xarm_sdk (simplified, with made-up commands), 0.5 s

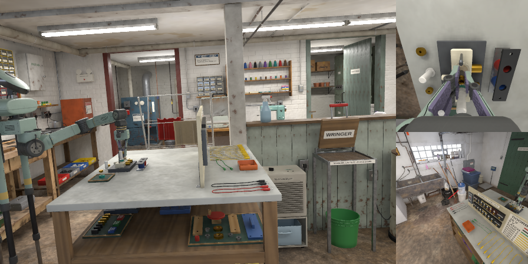R 759 48 950, 0 0 -100, 100 -9 0, 10. Base. Camera 1144 -1888 1316, 5 99 -13, 100 -6 -6
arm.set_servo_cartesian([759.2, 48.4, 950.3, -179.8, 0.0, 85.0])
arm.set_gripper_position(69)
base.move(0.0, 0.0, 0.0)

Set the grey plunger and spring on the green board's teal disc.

arm.set_servo_cartesian([758.8, 48.6, 967.9, -179.8, 0.0, 85.0])
arm.set_gripper_position(58)
